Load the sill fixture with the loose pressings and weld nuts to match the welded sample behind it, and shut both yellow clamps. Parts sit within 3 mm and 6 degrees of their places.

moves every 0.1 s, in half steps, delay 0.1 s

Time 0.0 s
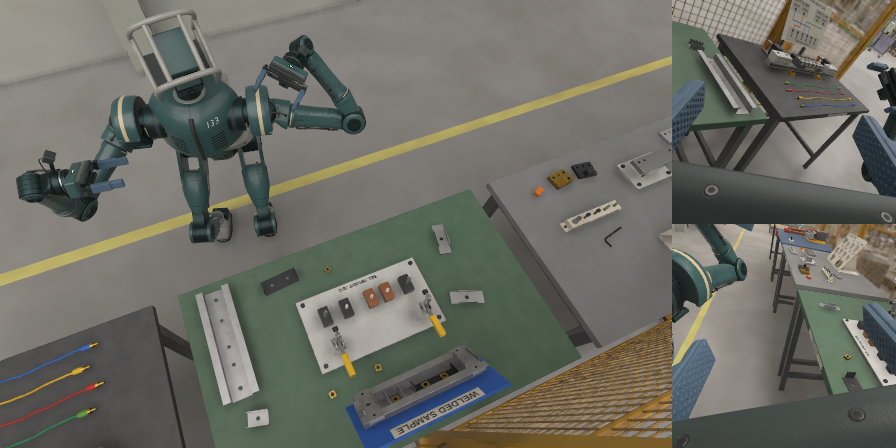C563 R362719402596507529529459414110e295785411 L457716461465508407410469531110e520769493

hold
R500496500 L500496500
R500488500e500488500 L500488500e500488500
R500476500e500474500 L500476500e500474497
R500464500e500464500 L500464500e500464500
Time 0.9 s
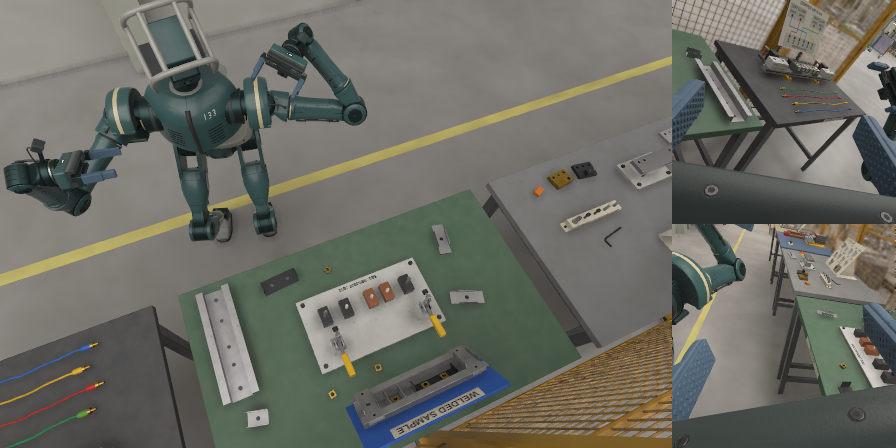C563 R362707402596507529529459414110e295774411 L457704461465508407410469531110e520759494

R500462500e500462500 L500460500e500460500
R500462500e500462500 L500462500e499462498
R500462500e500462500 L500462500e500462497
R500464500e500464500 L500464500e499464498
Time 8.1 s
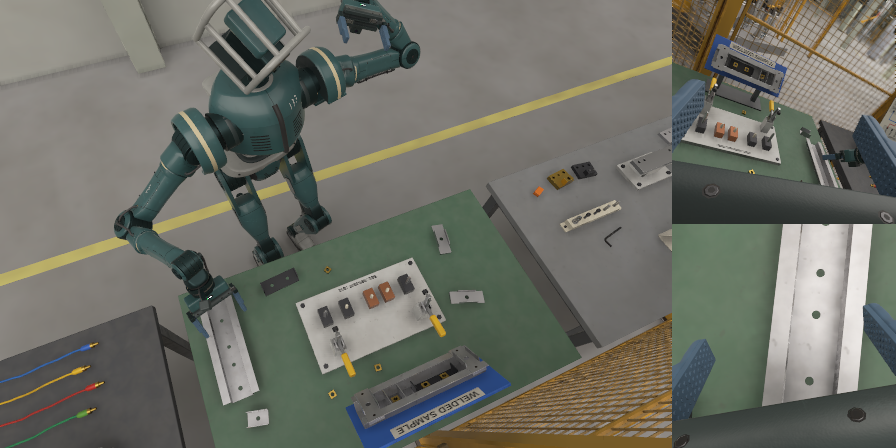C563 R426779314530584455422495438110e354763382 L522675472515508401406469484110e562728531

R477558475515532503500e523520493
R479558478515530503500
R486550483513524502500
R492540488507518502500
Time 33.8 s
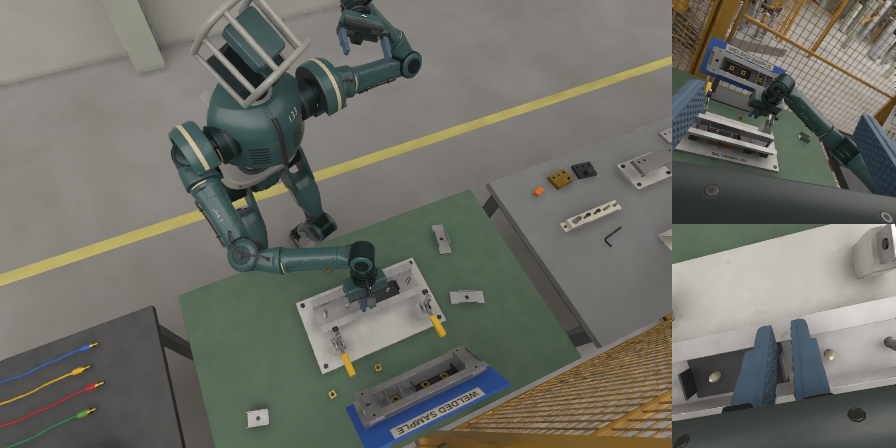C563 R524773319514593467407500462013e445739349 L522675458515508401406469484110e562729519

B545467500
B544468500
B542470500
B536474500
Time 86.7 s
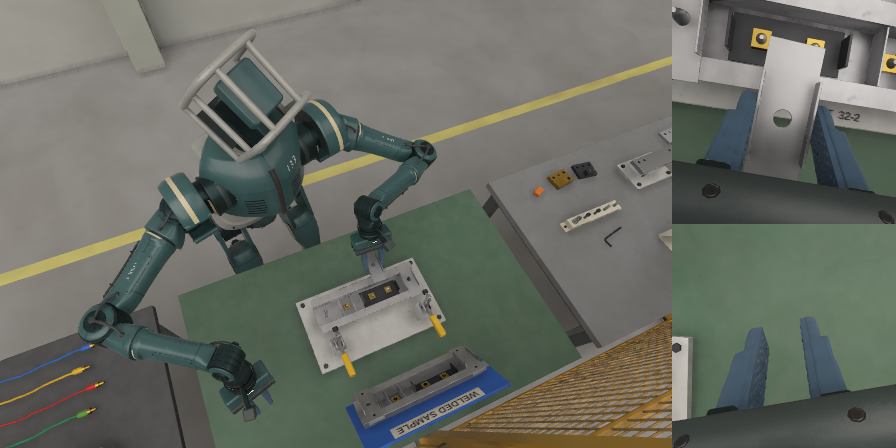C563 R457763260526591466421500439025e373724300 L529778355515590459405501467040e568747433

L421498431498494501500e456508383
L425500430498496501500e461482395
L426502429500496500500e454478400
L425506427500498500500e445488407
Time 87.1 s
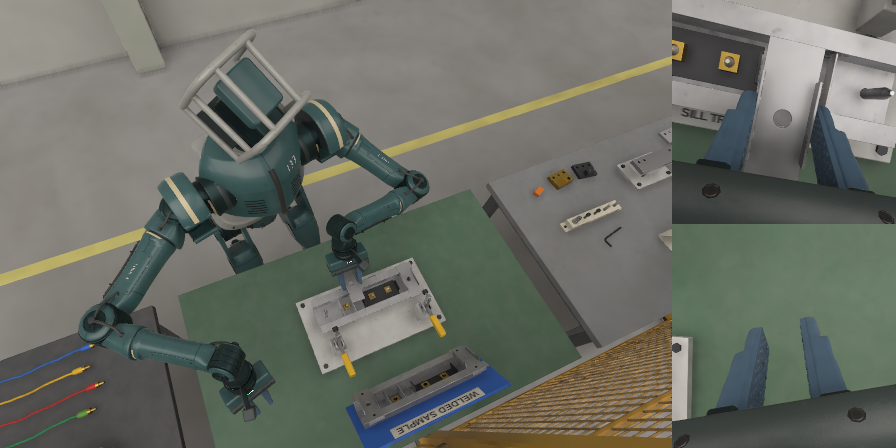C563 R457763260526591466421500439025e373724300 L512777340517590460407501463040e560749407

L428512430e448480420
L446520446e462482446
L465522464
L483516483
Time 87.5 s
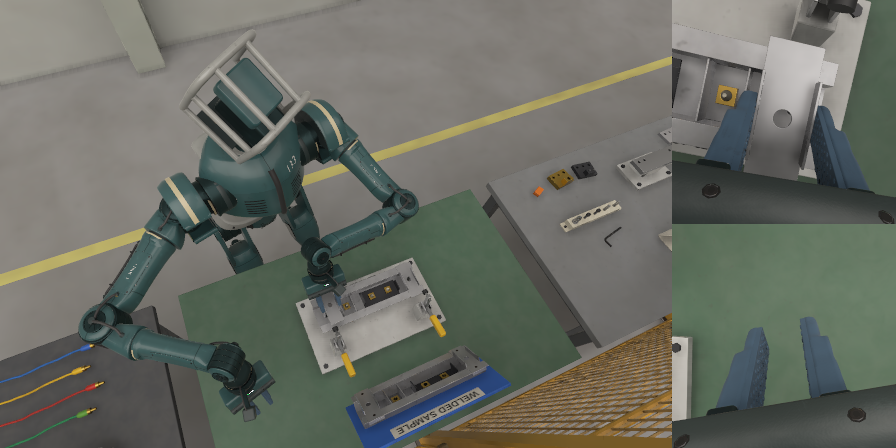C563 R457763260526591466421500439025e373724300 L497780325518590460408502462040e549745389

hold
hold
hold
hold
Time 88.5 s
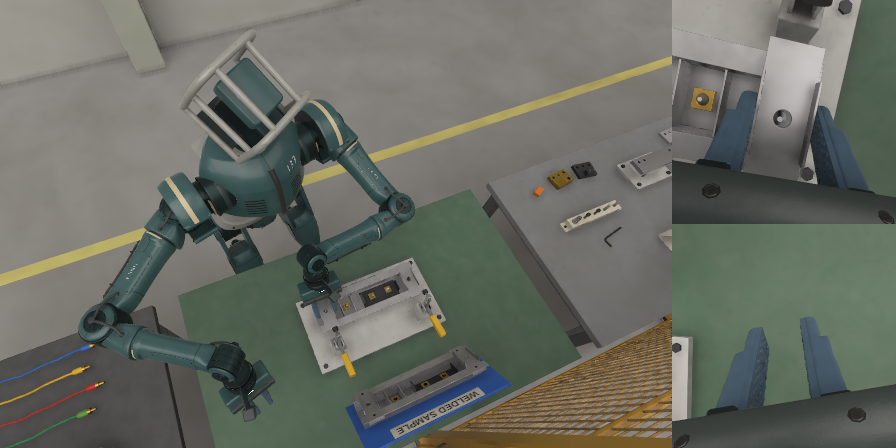C563 R457763260526591466421500439025e373724300 L495783323517590460407501463040e547746388

L500512500
L500512500
L500510500501500502500
L500510500
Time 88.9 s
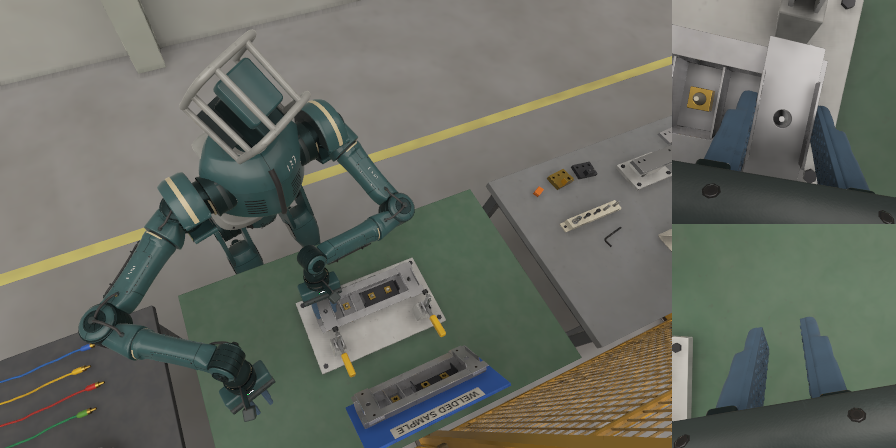C563 R457763260526591466421500439025e373724300 L495786323517590460407501463040e547747389

L500510500
L500512500
L500512500
L500510500
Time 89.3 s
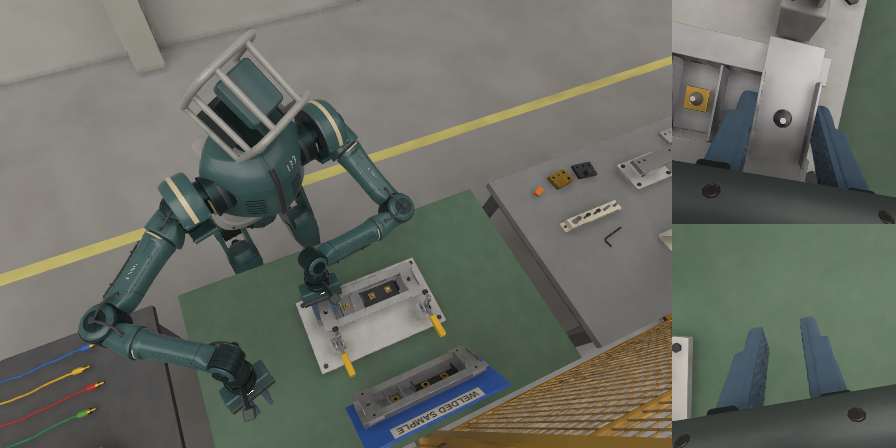C563 R457763260526591466421500439025e373724300 L495788323516590460407500463040e547749389

L500510500
L500510500499500498511
hold
hold
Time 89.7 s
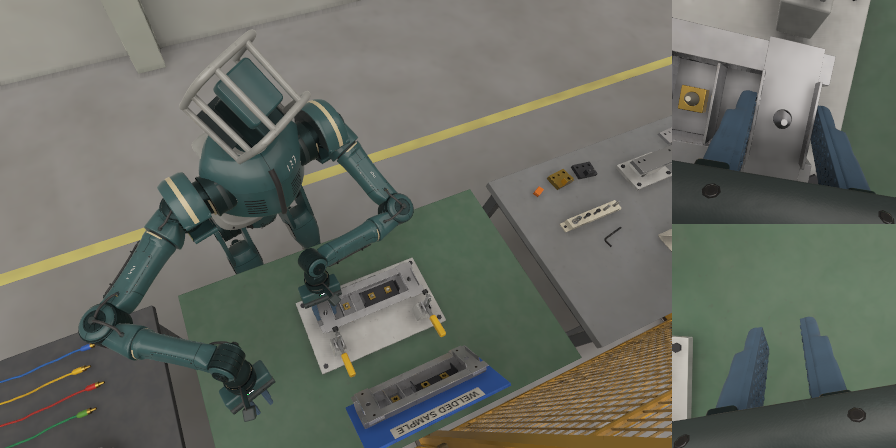C563 R457763260526591466421500439025e373724300 L495791323516590460407501463045e547750389

hold
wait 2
L500478500
L500452500
L500430494501500502500
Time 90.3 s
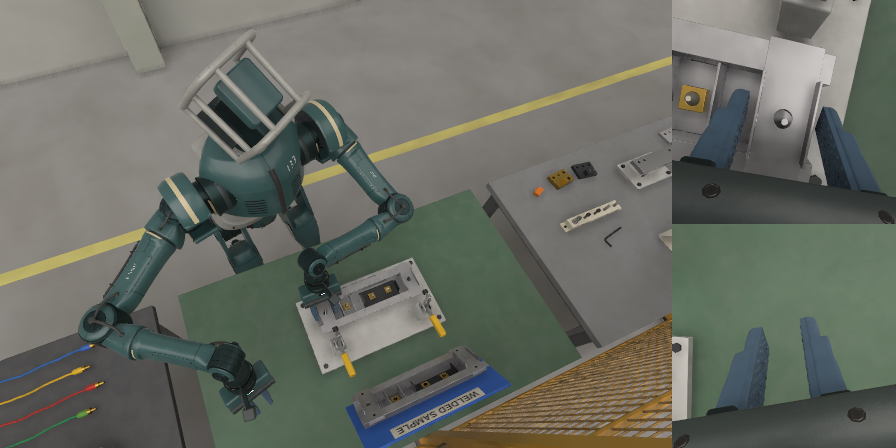C563 R457763260526591466421500439025e373724300 L495789323517590460407501463051e547749389

L504420489504500502490
L511416470504500502500
L521422448505500503500
L530440427505500503500
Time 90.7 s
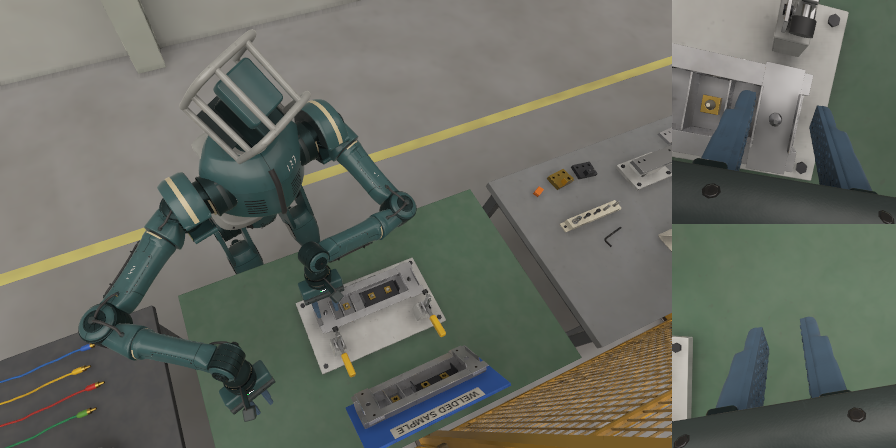C563 R457763260526591466421500439025e373724300 L496773320516591461407500463041e546740385

L534460413504500502500
L537482408504498502500
L539500407504498502500
L539524407504500502500
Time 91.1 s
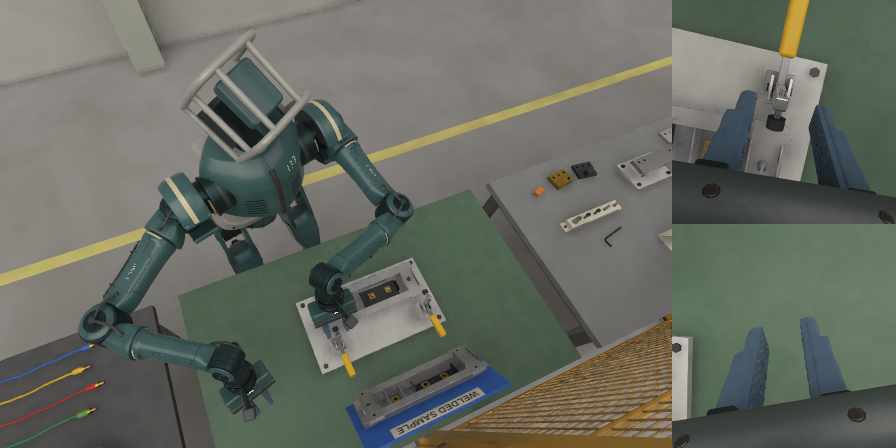C563 R457763260526591466421500439025e373724300 L503763302514593466407500463041e541732378

L534544416
L525552442500500500500
L515548469500500500500
L507530486
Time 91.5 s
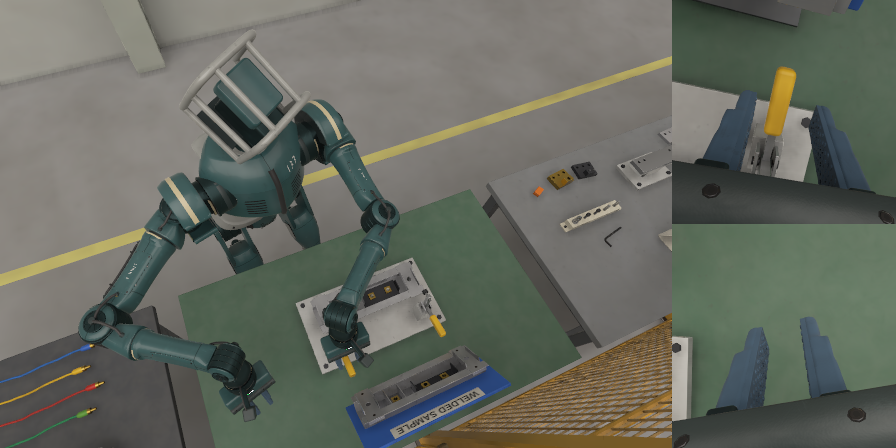C563 R457763260526591466421500439025e373724300 L510771285512594469407500463041e531730372

L502512496
hold
hold
L500516500
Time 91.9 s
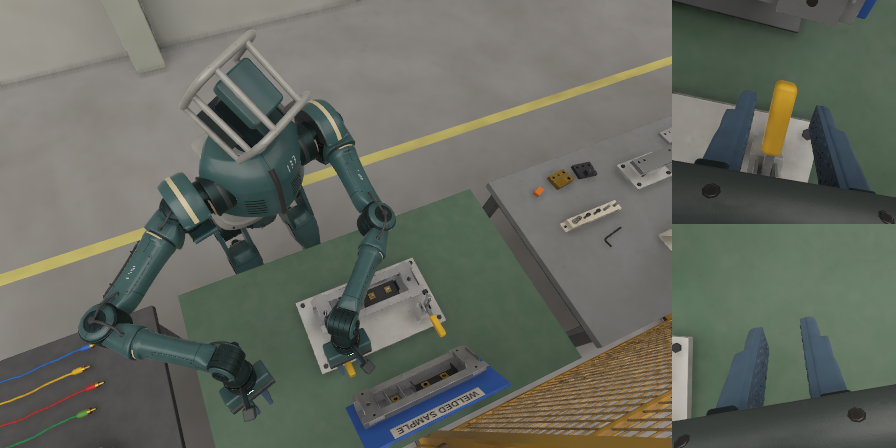C563 R457763260526591466421500439025e373724300 L511775284512594469407500463041e529732371

L497530500
L499532498
L500530497
L502528496499500498500
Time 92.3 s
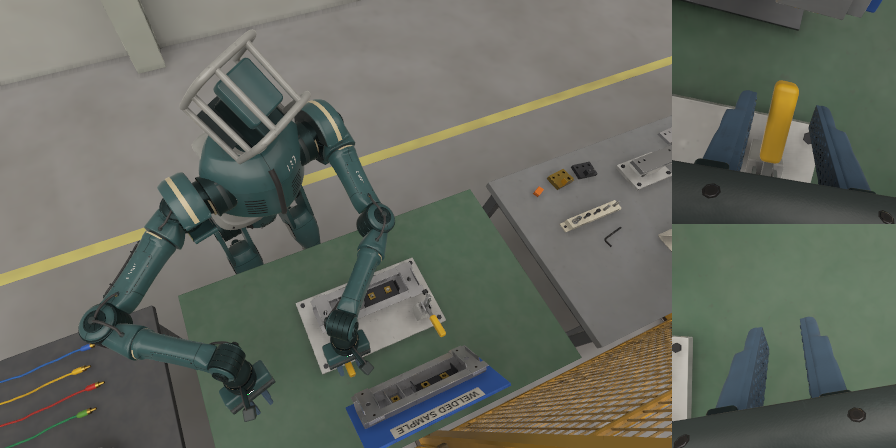C563 R457763260526591466421500439025e373724300 L511779283513594469407500463041e529734372

L502522496
L502514499
hold
hold
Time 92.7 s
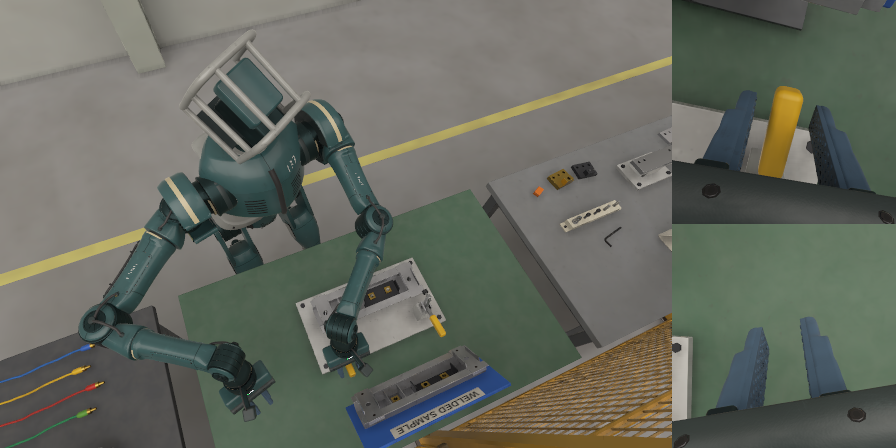C563 R457763260526591466421500439025e373724300 L511784283513594468407500463041e528736372

L500500500500500500472
hold
hold
hold
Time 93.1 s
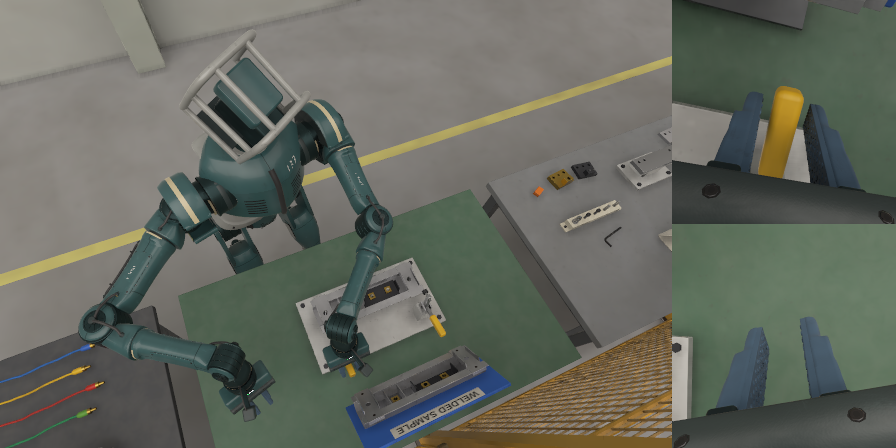C563 R457763260526591466421500439025e373724300 L511784283513594468407500463027e528736372

hold
hold
L498496501
L497486503493498498500
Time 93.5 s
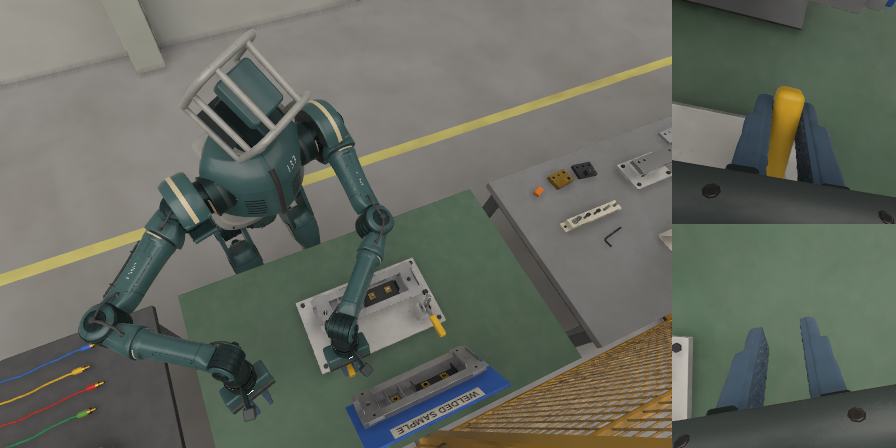C563 R457763260526591466421500439025e373724300 L511784283513594468407500463018e529736372

L495470507485498494500
L492452515478498490500
L488438526471498488500
L483440535471498488500
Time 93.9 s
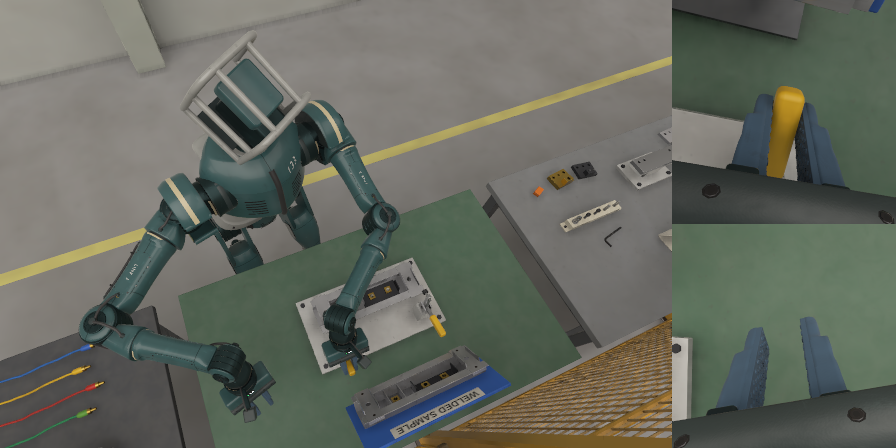C563 R457763260526591467421500439025e373724300 L511780284516589458407499463018e535737375

L479450544471498488500
L476460549473498486500e532510528
L476470549474498488500
L480482541481500493500
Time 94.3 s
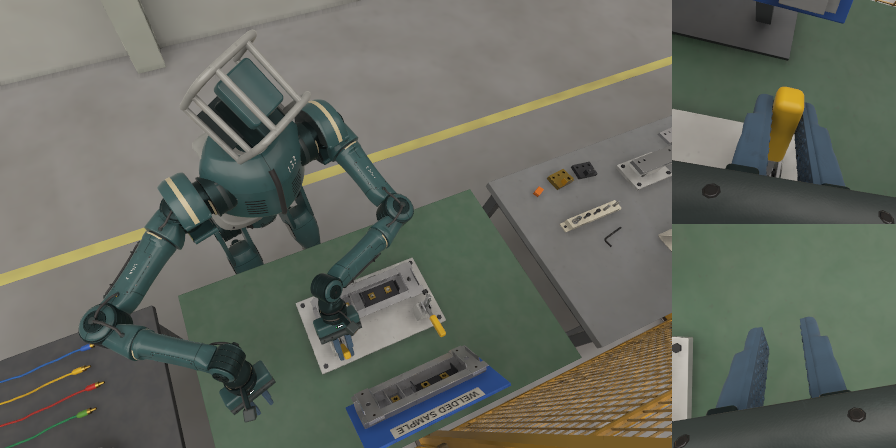C563 R457763260526591467421500439025e373724300 L508769292525574438407500463018e544738382

L485488531488500495500
L485492529493498495500
L485494526492498496500
L487496524492498496500
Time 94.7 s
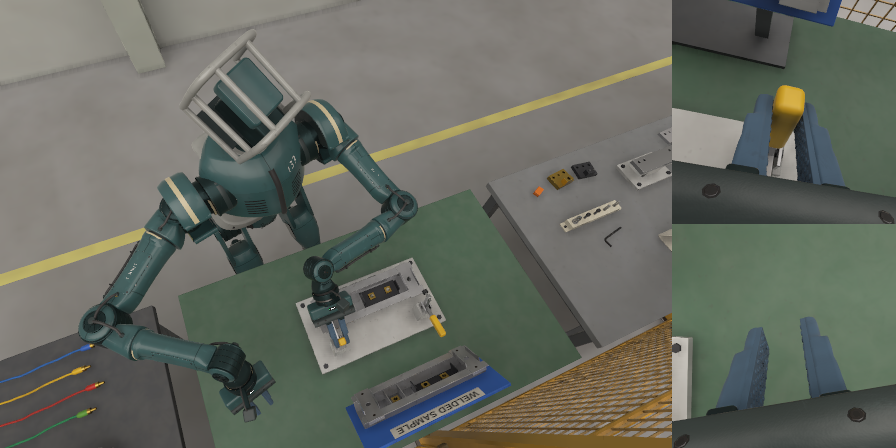C563 R457763260526591467421500439025e373724300 L505767298528564428407499463018e547740386

L487496522496498498500
L490498513500498500500
hold
hold
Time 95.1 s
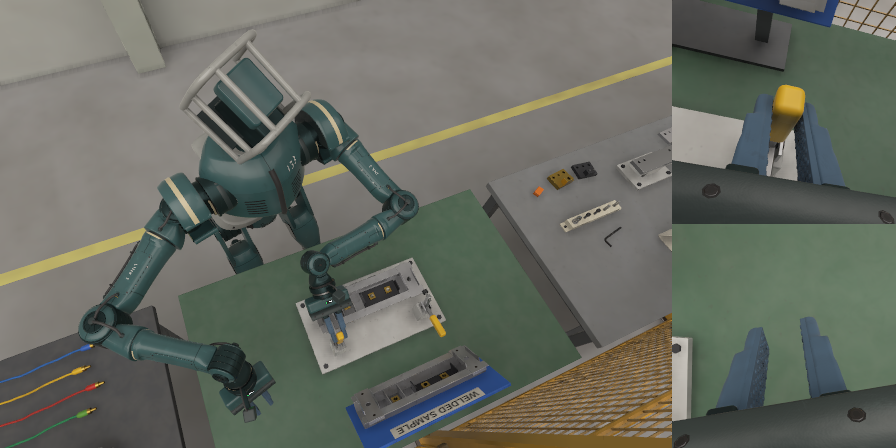C563 R457763260526591467421500439025e373724300 L504767301530559425407499463018e548741387

L494500505500500500514
L498502501
L500502500
L503498497502498499500
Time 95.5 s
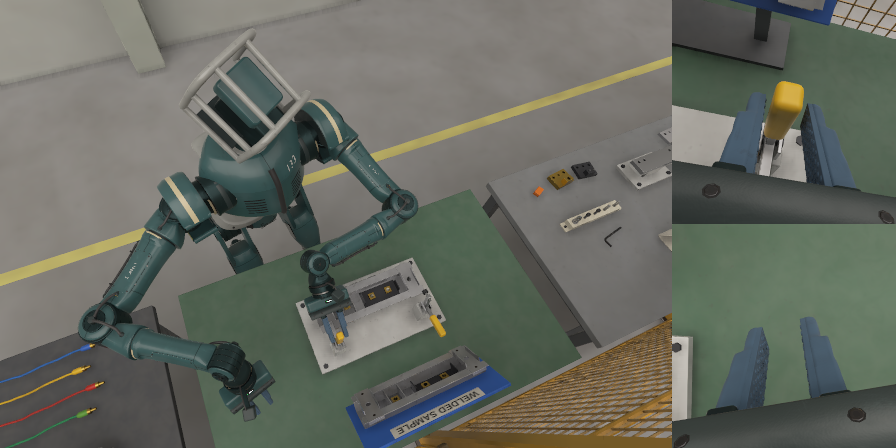C563 R457763260526591466421500439025e373724300 L504767301529559425407499463032e548741387

L500480506
L495456512
L493440519501500502500
L497430524505500503500
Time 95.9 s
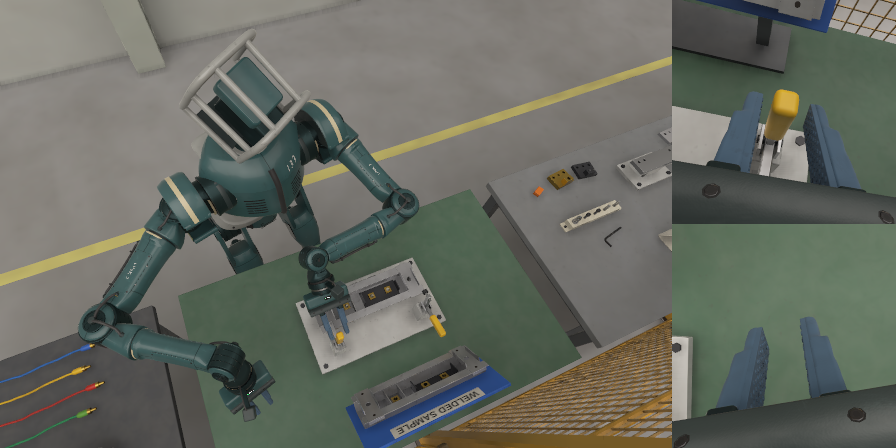C563 R457763260526591466421500439025e373724300 L503761303530560425407500463032e548739386

L516430528514500507500
L541436530521500509508
L572470523523500509500
L591508512523498509500
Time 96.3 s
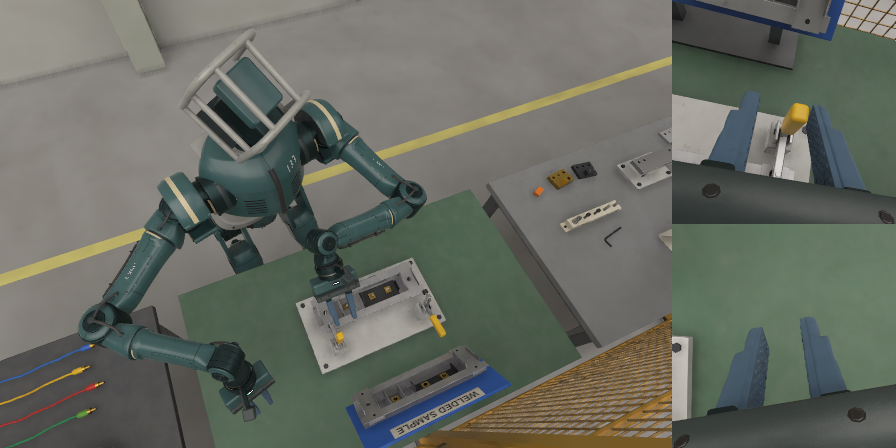C563 R457763260526591466421500439025e373724300 L509747309527569433407500463040e552731388

L599530505523498509500
L599538503523500509500
L596540502523500509500
L598542501523500509500
